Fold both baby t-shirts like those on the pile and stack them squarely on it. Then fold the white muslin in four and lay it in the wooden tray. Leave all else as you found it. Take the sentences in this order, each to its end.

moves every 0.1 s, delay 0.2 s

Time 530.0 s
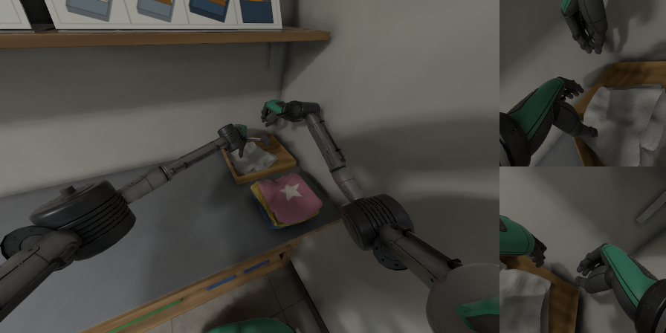C543 R523584405479588543461453579007t515536624i521558625m504558625r487558622l472561609e567578290 L500602388503593538494538408084t515503624i521404626m504404626r488404622l473406607e442564281 E491534

R501485499 L508504491498497500500
R501486498 L508505491498497500500
R501486498500501500500 L508506491498497500500
R501487498 L508509491498498500500e504501500
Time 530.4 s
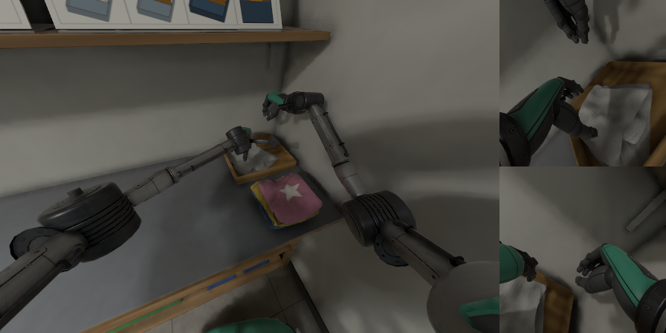C543 R523577404480588543462453579007t515536624i521558625m504558625r487558622l472561609e568577291 L503604384501594535498535406084t515503624i521404626m504404626r488404622l473406607e444565281 E491534

R501488499 L507510491498498500500
R500490500 L506508492499498500500
R500492500 L506508493499498500500
R500494499 L505506495
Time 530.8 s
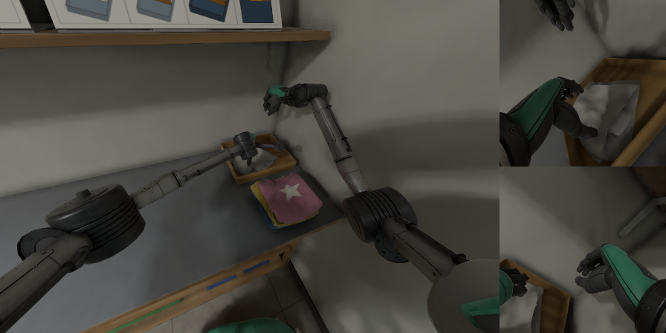C543 R524572404480588543463453580007t515536624i521558625m504558625r487558622l472561609e568575292 L507608380499595532502532405084t515503624i521404626m504404626r488404622l473406607e446566281 E491534

R500496499 L503504496499499500500
L501502498
hold
R500500500
